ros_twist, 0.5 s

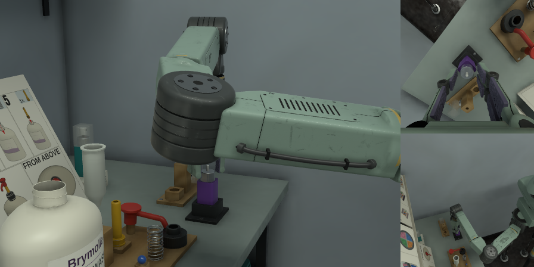R 654 -151 105, 0 0 -100, 68 73 0, 41. Base. Camera 261 782 425, 39 -89 -25, -92 -40 0

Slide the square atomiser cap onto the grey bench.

twist: {linear: {x: 0.052, y: -0.084, z: 0.047}, angular: {x: 0.00, y: 0.00, z: 0.99}}
gripper: {position: 0.046}
cmd_vel: {linear: {x: 0.000, y: 0.000}, angular: {z: 0.000}}
